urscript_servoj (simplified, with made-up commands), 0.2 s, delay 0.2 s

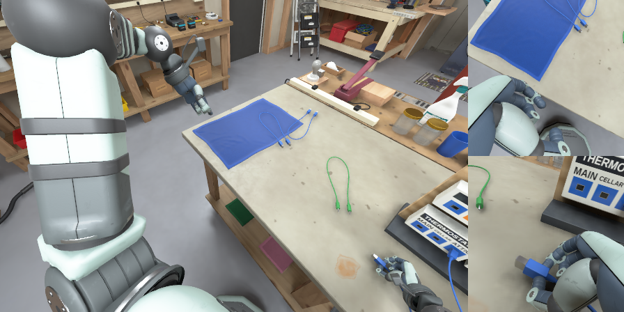R joints 98 60 26 111 -17 31 -33, 483 -263 8, 23 52 -82, 91 -41 0, 4, tips 15 27 90, 15 48 92, 5 38 53, -8 35 47. L joints 151 15 -44 86 -68 -52 69, 461 329 351, -20 -80 -57, -58 -38 72, 19, tips 14 -17 90, 14 -62 91, 5 -36 63, -8 -34 56. Torso joints 830. Base. Head 32 49. Camera 121 41 681, 56 35 -75, 53 -85 0
right: servoj([1.7095, 1.0419, 0.4470, 1.9409, -0.2928, 0.5385, -0.5710])
right: rq_move(243)
right: set_thumb([0.015, 0.027, 0.090])
right: set_index([0.015, 0.048, 0.092])
right: set_middle([0.005, 0.038, 0.053])
right: set_ring([-0.008, 0.035, 0.047])
left: servoj([2.6372, 0.2622, -0.7659, 1.5093, -1.1831, -0.9011, 1.2100])
left: rq_move(195)
left: set_thumb([0.014, -0.017, 0.090])
left: set_index([0.014, -0.062, 0.091])
left: set_middle([0.005, -0.036, 0.063])
left: set_ring([-0.008, -0.034, 0.056])
set_torso([0.830])
set_base([0.000, 0.000, 0.0000])
set_head([0.5598, 0.8495])

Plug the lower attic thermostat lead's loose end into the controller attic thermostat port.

right: servoj([1.7547, 1.0625, 0.4401, 1.9687, -0.2573, 0.5382, -0.5665])
right: rq_move(255)
right: set_thumb([0.016, 0.037, 0.086])
right: set_index([0.017, 0.038, 0.086])
right: set_middle([0.005, 0.037, 0.053])
right: set_ring([-0.008, 0.036, 0.047])
left: rq_move(194)
set_base([0.000, 0.000, 0.0002])
set_head([0.5570, 0.8495])
